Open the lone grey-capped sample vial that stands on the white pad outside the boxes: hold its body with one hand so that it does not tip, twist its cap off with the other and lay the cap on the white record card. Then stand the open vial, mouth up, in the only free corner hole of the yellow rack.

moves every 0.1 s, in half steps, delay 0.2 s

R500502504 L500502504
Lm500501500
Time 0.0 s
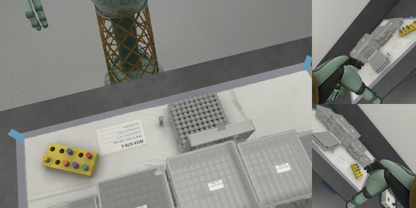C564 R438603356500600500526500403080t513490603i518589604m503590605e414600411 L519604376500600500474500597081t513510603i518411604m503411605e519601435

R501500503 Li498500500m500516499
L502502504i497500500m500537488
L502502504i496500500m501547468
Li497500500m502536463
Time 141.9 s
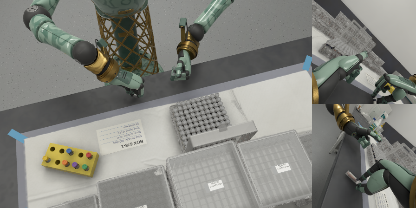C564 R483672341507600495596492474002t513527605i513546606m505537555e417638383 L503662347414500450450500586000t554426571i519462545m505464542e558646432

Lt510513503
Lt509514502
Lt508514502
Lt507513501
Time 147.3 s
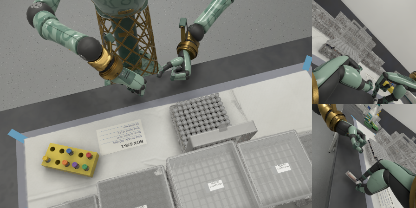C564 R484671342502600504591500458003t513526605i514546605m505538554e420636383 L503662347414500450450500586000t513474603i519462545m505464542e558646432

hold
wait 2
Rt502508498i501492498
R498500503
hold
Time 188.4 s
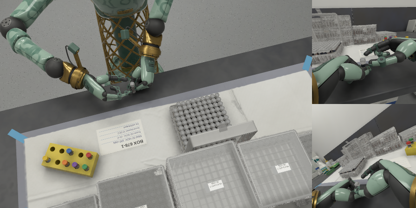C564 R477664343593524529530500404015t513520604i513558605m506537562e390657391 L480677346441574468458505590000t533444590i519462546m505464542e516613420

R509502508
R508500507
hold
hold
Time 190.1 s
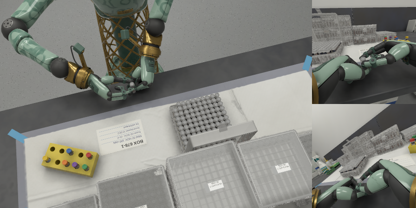C564 R480665344593524529530500404003t513527605i513550606m506537562e391657390 L480677346441574468458505590000t533443590i519462546m505464542e516613420

Rt501509497m500500497
Rm500500497
hold
Rm500500497
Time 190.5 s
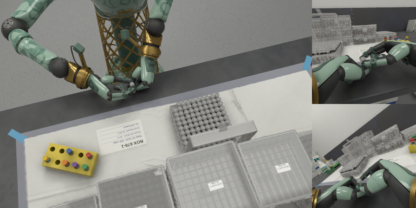C564 R480665344593524529530500404002t513529604i514549605m506537558e391657390 L480677346441574468458505590000t533443590i519462546m505464542e516613420

hold
hold
Rm500500498
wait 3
Rt502515495i502486495
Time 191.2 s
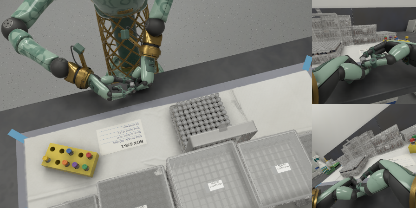C564 R480665344593524529530500404002t513529604i514549605m506537554e391657390 L480677346441574468458505590000t534443590i519462546m505464542e516613420

Rt503523490i504478489
Rt503525489i504476488
hold
Rm500501499
hold
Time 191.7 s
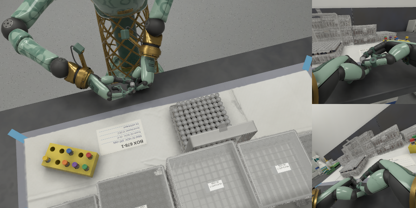C564 R480665344593524529530500404000t513530604i514548605m506537554e391657390 L480677346441574468458505590000t534443589i519462546m505464542e516613420

hold
R503500502500488500500
R504500500500478500500
R503500502500484500500
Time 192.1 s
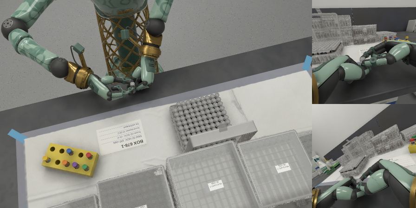C564 R480665344592524530531500405000t513530604i514548605m506538553e391657390 L480677346441574468458505590000t534443589i519462546m505464542e516613420

hold
hold
hold
hold
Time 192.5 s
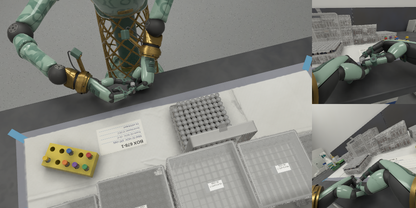C564 R480665344589524538539500408001t513530604i514548605m506538553e394660389 L480677346441574468458505590000t534443589i519462546m505464542e516613420

Rt502513495i502488495
Rt500501500i500499500
Rt500499500i500501500
Rt500498500i500502500
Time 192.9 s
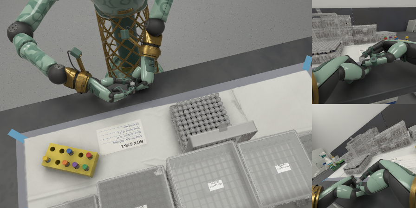C564 R480665344589524538539500408001t513529604i514548605m506538553e394660389 L480677346441574468458505590000t534442589i519462546m505464542e516613420

R502498504t500497500i500503500
Rt500492500i499508500m500499502
Rt500492500i499509500m500499505
Rt500494500i499506500
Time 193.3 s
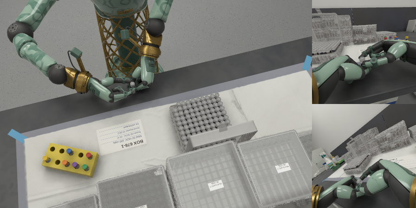C564 R480665344589524538539500408006t513526604i514552605m506538553e394660389 L480677346441574468458505590000t534442589i519462546m505464542e516613420

Rm500500505
Rm499500505
Ri500501500
hold
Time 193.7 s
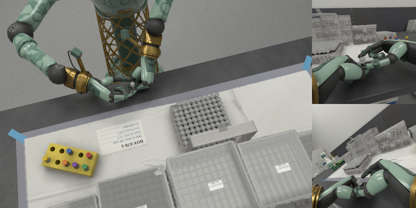C564 R480665344589524538539500408016t513520604i513559605m506537559e394660389 L480677346441574468458505590000t534443589i519462546m505464542e516613420

Rm500500501
Rm500500501
hold
hold
Lt492485488
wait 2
Lt493484487
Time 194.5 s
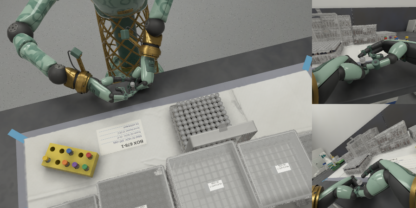C564 R480665344589524538539500408016t513519604i513560605m505537562e394660389 L480677346441574468458505590000t534443589i519462546m505464542e516613420

hold
Lt494484486
hold
hold
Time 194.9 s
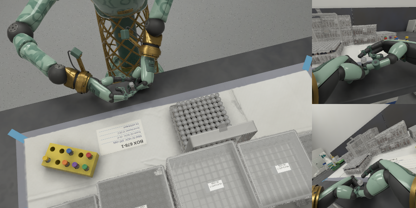C564 R480665344589524538539500408017t513519604i513560605m505537562e394660389 L480677346441574468458505590000t533443590i519462546m505464542e516613420

hold
R500500504500502500500 L501498503501504503500
L501498503500508504500
R502498504501504498500 L501500503500514507500
R502498504502506497500 L500502504502516508500
R500498504499506497500 L501500505502518508500
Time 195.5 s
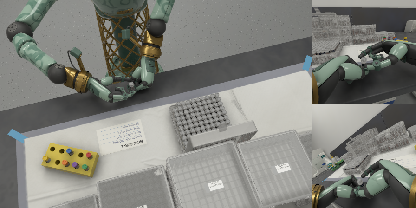C564 R480665344590524537539500408017t513519604i513560605m505537562e394660389 L479677346439573470460505592000t533443590i519462546m505464542e518614419

R498498503499506497500 L501498503500518507500
R498498503501504498500 L501500503500514507500
R500500504501504498500 L501500503500510504500
L500500504501506503500
